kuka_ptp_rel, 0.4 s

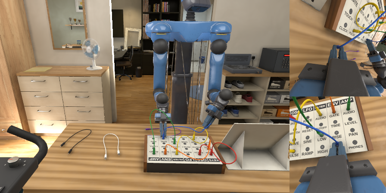R joints 0 -1 111 0 -66 -1, 573 -218 881, 69 0 -72, 0 -100 0, 9. L joints -8 5 112 29 -93 30, 503 48 902, 27 -52 -81, 17 -80 58, 10. Torso joints 667. Base. Camera 1521 -324 1469, -94 0 -35, -1 100 1

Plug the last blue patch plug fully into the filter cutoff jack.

R: PTP_REL {A1 -0.38, A2 0.62, A3 2.68, A4 -0.53, A5 -2.98, A6 0.50}
R: GRIP(21.3)
L: PTP_REL {A1 0.11, A2 -0.44, A3 0.66, A4 0.09, A5 -0.06, A6 -0.06}
L: GRIP(0.5)
